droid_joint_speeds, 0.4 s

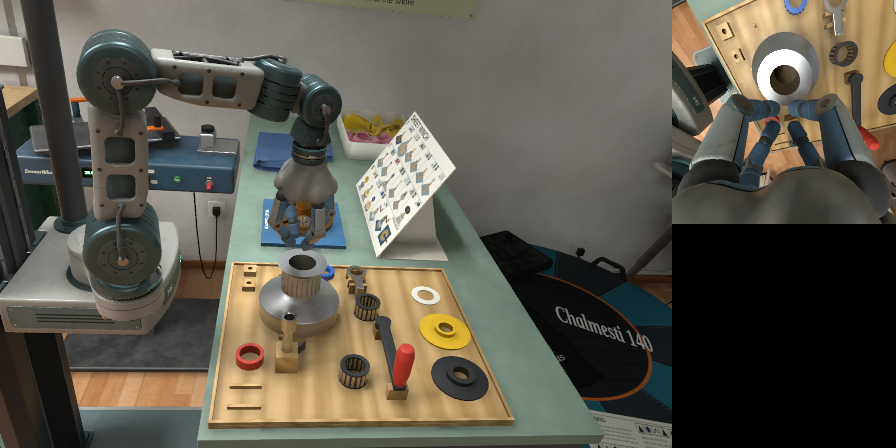R joints 61 -76 -4 109 -7 75 84, 428 -51 1055, -1 3 -100, 46 -89 -3, 22, tips 0 -20 157, 21 0 157, 0 21 157, -20 0 157. Torso joints 583. Base. Camera 374 -851 1550, 13 86 -50, 99 -9 10

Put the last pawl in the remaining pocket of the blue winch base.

[0.50, -0.03, 0.42, 0.08, 0.06, -0.47, 0.00, 0.86, 0.000, 0.000, 0.000, 0.000, 0.000, 0.000, 0.000, 0.000, 0.000, 0.000, 0.000, 0.000, -0.001, 0.000, 0.000, 0.000]
